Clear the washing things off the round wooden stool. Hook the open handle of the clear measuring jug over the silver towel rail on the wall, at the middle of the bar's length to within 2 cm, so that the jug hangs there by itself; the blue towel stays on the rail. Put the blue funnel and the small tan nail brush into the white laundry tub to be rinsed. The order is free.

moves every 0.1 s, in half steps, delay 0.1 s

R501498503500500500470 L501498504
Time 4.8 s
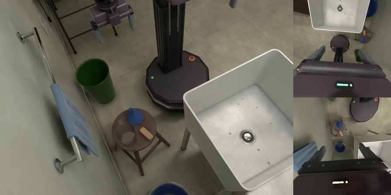C562 R460651393500600500589500545110e433584463 L569631402500600500411500455110e582570490

R498522506498500499500e492508504 L509510511497496501500
R491558508494498498500e470528507 L519526524493490502500
R489584509493498496500e452546505 L527534532491488501500
R486596510493498496500 L528536535491488501500
R485602507492496497500 L529538533491486501500
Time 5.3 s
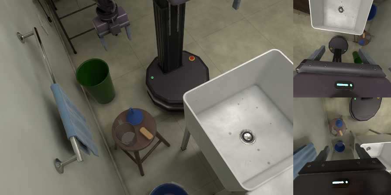C562 R458668394503600496589499546080e424593465 L574638407499600495414496448110e590568496

R487604508491496497500 L530538531491486501500
R487602508491498495500 L530538531491486501500e548506527
R487600508491498495500 L530538531490486503500e561512521
R486602510491496497500 L531538534490486503500e568516517
R486602510492496497500 L531538534491486501500e569520513
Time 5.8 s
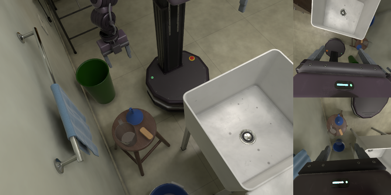C562 R454695395507599490587499548080e418603466 L581648414498599486422490439110e602569503

R485602507492498497500 L528534531491488501500e564524509
R483604507491498497500 L523530525494490500500e557524507
R480602508491498497500e493514470 L515520518496494501500e537518504
R480602508491498497500e495514458 L507508511e515508501
R482602509491496497500
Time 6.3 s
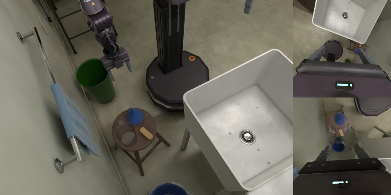C562 R450727397511598482586499551080e414609459 L587656420499598480427485433110e618575507

R482602509492496497500
R483598507492498497500
R485590507492498497500
R487574508492498497500
R489556507494498498500
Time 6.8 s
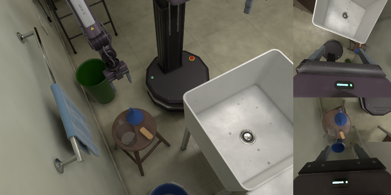C562 R446753398515596476585500553080e412621446 L587656420499598480427486433110e618575507

R494534504
R499514504
hold
hold
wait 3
R501496503 L501498504
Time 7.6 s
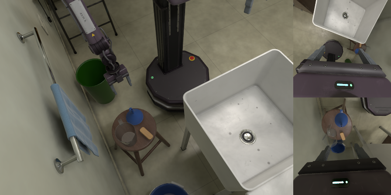C562 R445758398516596475584500554080e412624443 L587656420499598480427486433110e618575507

L502498507
hold
hold
hold
L501500503
R501504503e499508502 L501506503e498506495
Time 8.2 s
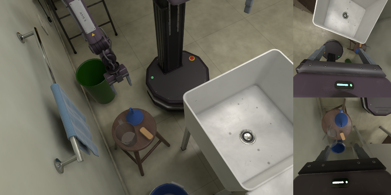C562 R445757398516596475584500553080e412624443 L587656421499598480427486433110e619576507

R501514503e499518502 L501516503e497516497
R499526502e500528500 L501526503e497528497
R499534502e500538500 L501534503e499536497
R501544503e499546497 L501544504e501542496
R502552501e501552492 L501552504e503544492
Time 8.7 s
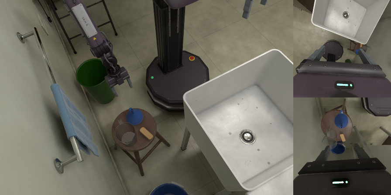C562 R445766399516596475584500553080e411632443 L587664421499598480427486433110e619584507

R502546501e500546494 L501546503e500542494
R501538503e500540500 L501540503e499540497
R501536503e499540502 L501538503e499540497
R499538504e500542500 L501540504e499540497
R499540502e501542498 L501540503e499540496
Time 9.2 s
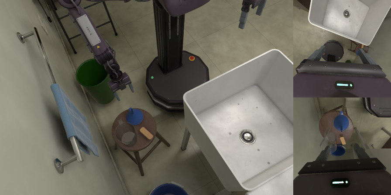C562 R445777399516596475584500553080e411642443 L587675421499598480427486433110e619593506

R499538502e501540498 L501538503e499540497
R501538503e500542500 L501538503e499540497
R501536503e499540502 L501536503e499540497
R501538503e500540500 L501538504e499540497
R501538503e501542498 L501540504e499540497
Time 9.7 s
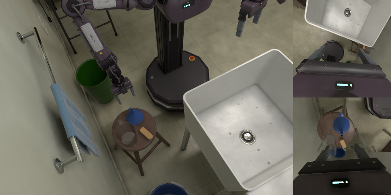C562 R445789399516596475584500553080e411655443 L587688421499598480427486433110e619606506

R501538503e501540498 L501540503e499540497
R499540502e501542498 L501540503e499540497
R500540500e500542500 L501540503e499540497
R502538501e500542500 L501538503e499540497
R501538503e500540500 L501538503e499540497
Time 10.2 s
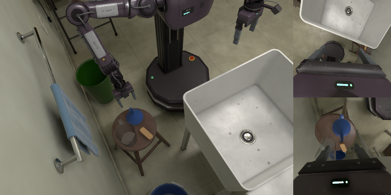C562 R445801399516596475584500554080e411667442 L587699421499598480427486433110e619618506

R499536502e500540500 L501538503e499540497
R499532502e501536504 L501532503e496538499
R501522503e499528508 L501522504e495534502
R501510503 L501512504e496520501
Le499504497
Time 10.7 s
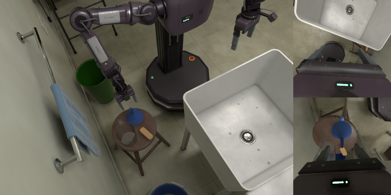C562 R445808399516596475584500553080e412675444 L587707421499598480427486433110e618627507

hold
hold
hold
hold
R505524491
R510548482
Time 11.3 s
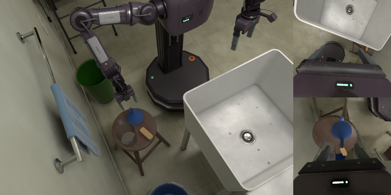C562 R445809398515596475585500553080e411677442 L587707421499598480427486433110e618626507

R512554483
R509548486498498499500
R507540492
R506528496500500500500 L501498504
R503514497
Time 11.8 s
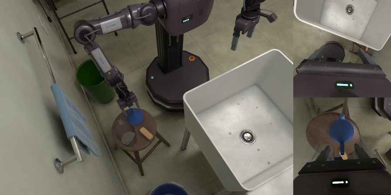C562 R448822394517595475584500554080e413688434 L587707421499598480427486433110e619626507

hold
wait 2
R499498502500500500460
R499498502500500500460
R499498502500500500460
hold
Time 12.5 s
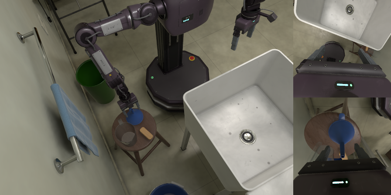C562 R448823394516595475584500554080e413688433 L587707421499598480427486433110e618626507

R502498501500500500460
R502498501500500500460
R502498501498500499460
R499498502498500499460
hold
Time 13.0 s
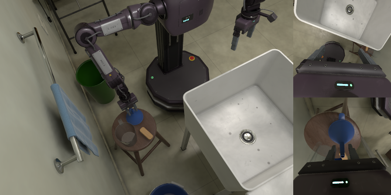C562 R448823394517595475584499554039e413688433 L587707421499598480427486433110e618626507

hold
hold
hold
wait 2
R507464492
R515428480501500503500
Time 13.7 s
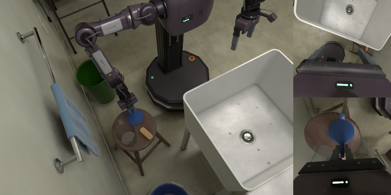C562 R448823394517595475584499554017e413686435 L587707421499598480427486433110e618626507

R534414469504498501500
R555422464508494501500
R573442459513490500500
R584462457515488501500
R593474456516488501500
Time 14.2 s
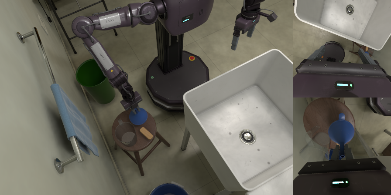C562 R461803384517597483581496558017e413686434 L587707421499598480427486433110e618626507

R594474454516488501500
R593470456514488503500
R589466456512486502500
R583456454513486500500
R576444452511486499500
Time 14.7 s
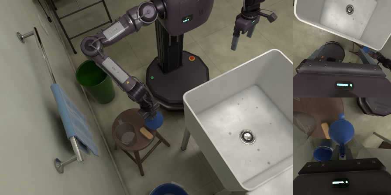C562 R484797372517598497574489566017e421700420 L587707421499598480427486433110e618626507

R565430452505486498500e552514446
R552420454501486496500e545494454
R536410457499486496500e536472462
R524402460498488495500e527458471
R513398462494490494500e514452484
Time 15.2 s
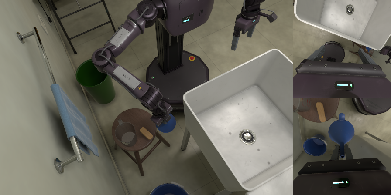C562 R500777359520598504564484575017e434701406 L587707421499598480427486433110e618627507

R503398465492490493500e504442493
R497396465490490492500e500436500
R496394467488490492500e501434504
R498394470488490492500e504432506
R500392470490490492500e511434504
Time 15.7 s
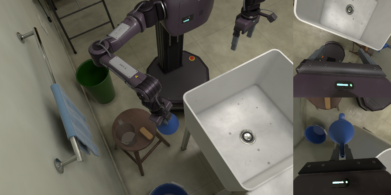C562 R501746348527596498555486583017e435682405 L587707421499598480427486433110e618627507

R509392473488488492500e519438500
R522394478488488492500e523440501
R541400486488486492500e529436501
R558408497487484494500e532434505
R577426509487484495500e536438506
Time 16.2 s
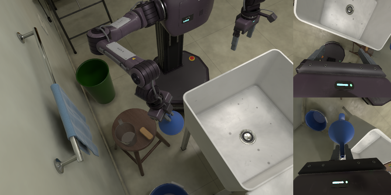C562 R507718341535593492543491590017e441664407 L587707421499598480427486433110e618626507

R590446520489486496500e536456500
R598466529491486495500e537474490
R602482535492488497500e539484486
R601496539494490498500e544488483
R602502541494490498500e548488483
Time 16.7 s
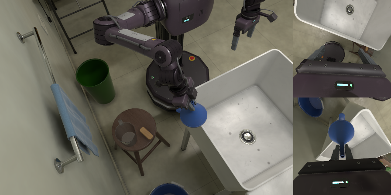C562 R533708348539591488531499595017e451656405 L587707421499598480427486433110e618626507

R602508543496488501500
R600512542496488501500
R598522540496488501500
R595532539496488501500
R589542537497488501500
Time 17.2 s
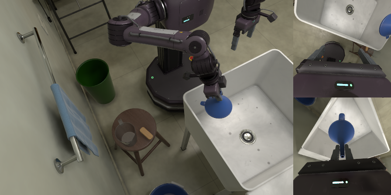C562 R558712358539591489522502598017e464654401 L587707421499598480427486433110e618626507

R585552535497488501500
R578566533497488501500
R566574529499486502500
R557584524501486504500e564530486
R548590521501488504500e563530490
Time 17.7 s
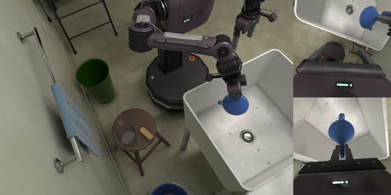C562 R582730367538592493508504600017e486661395 L587707421499598480427486433110e618626507

R540596518501488504500
R531600515501488504500
R526602511501488504500
R524602510501488504500
R523602512502488505500e557554500
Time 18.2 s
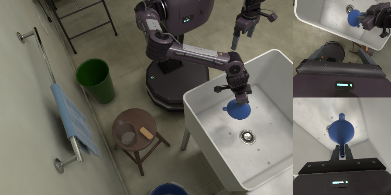C562 R592758371534594499496503600017e500673392 L587707421499598480427486433110e618626507

R523602512502490505500e557550507
R522600510501492504500
R516598508501492504500
R511590506499494502500
R507576504500496500500
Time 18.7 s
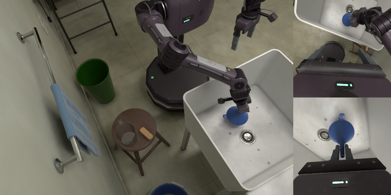C562 R598784373529596503487501599017e512686394 L587707421499598480427485433110e618627507

R501556503
R499540504
R497520501
hold
hold
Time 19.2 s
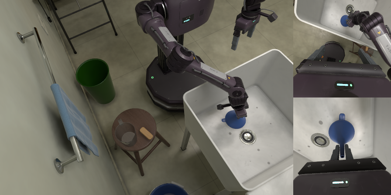C562 R599798374529596504486500599017e516696396 L587707421499598480427485433110e618627507

hold
R498498499500500500500
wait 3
R499500504500500500540
R499500504500500500540
R499500502500500500540
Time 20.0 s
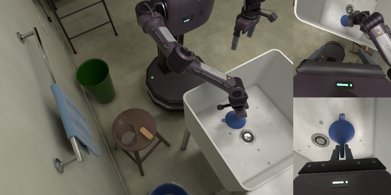C562 R599798373529596504485500599017e516695396 L587707421499598480427485433110e618627507

R497500501500500500540
R497500501500500500540
R497500501500500500540
R497500501500500500540
R497498501500500500540
R499496502500500500540
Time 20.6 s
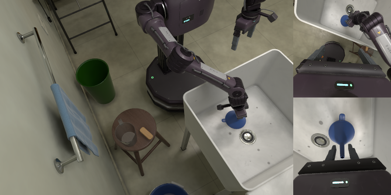C562 R599798373529596504485500599054e516696396 L587707421499598480427485433110e618627507

R499496502500500500536
hold
hold
hold
hold
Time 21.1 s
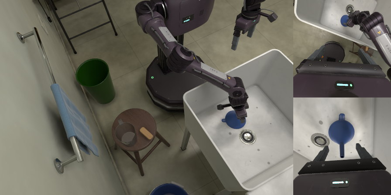C562 R599798373529596504485500599090e517696396 L587707421499598480427485433110e618627507

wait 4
R497498501
R489474501
R479440499500502500500
R472412497498504499500
R465402497499506497500
R458398494499508496500e437434487
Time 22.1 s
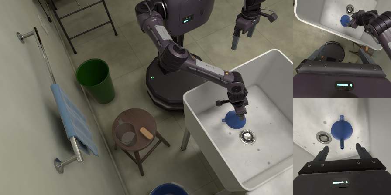C562 R595784373530595503487501599090e510688393 L587707421499598480427485433110e618627507

R452400492499510496500
R448402491499512496500
R446404490498514495500
R443406489498514495500
R440408490498514495500e428456512
